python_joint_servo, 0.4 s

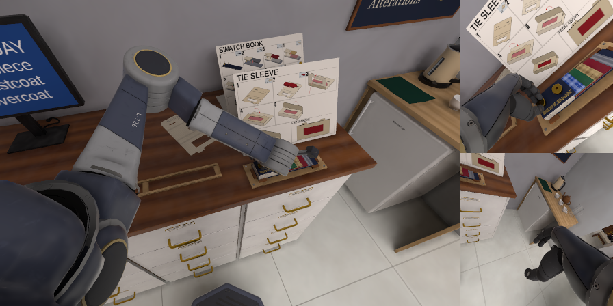R joints 13 104 77 122 -78 -114 -120, 248 -453 239, 0 0 -100, 99 -17 0, 63, tips 15 8 124, 24 85 125, 6 86 125, -10 40 66, -21 39 60. L joints 12 96 -117 94 54 -80 121, 517 70 69, 8 3 -100, -88 -47 -8, 8, tips 15 -33 125, 23 -57 124, 6 -56 124, -10 -40 66, -22 -39 60. Torso joints 757. Base. Head 21 50. Camera 100 26 605, 60 23 -77, 36 -93 0
right.servo_j([0.225, 1.823, 1.347, 2.132, -1.353, -1.982, -2.093])
right.gripper.move(0.063)
right.move_thumb(0.015, 0.008, 0.124)
right.move_index(0.024, 0.085, 0.125)
right.move_middle(0.006, 0.086, 0.125)
right.move_ring(-0.010, 0.040, 0.066)
right.move_little(-0.021, 0.039, 0.060)
left.servo_j([0.210, 1.670, -2.050, 1.642, 0.944, -1.395, 2.119])
left.gripper.move(0.008)
left.move_thumb(0.015, -0.033, 0.125)
left.move_index(0.023, -0.057, 0.124)
left.move_middle(0.006, -0.056, 0.124)
left.move_ring(-0.010, -0.040, 0.066)
left.move_little(-0.022, -0.039, 0.060)
torso.move(0.757)
base.move(0.000, 0.000, 0.000)
head.move(0.367, 0.874)

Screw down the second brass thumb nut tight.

right.servo_j([0.216, 1.819, 1.351, 2.128, -1.345, -1.974, -2.080])
right.gripper.move(0.062)
right.move_thumb(0.015, 0.007, 0.124)
right.move_index(0.024, 0.086, 0.125)
right.move_middle(0.007, 0.086, 0.125)
left.servo_j([0.385, 1.713, -2.156, 1.754, 0.752, -0.938, 1.781])
left.gripper.move(0.011)
left.move_thumb(0.015, -0.036, 0.124)
left.move_index(0.024, -0.061, 0.126)
left.move_middle(0.007, -0.061, 0.126)
left.move_ring(-0.010, -0.040, 0.067)
left.move_little(-0.021, -0.039, 0.060)
head.move(0.367, 0.872)
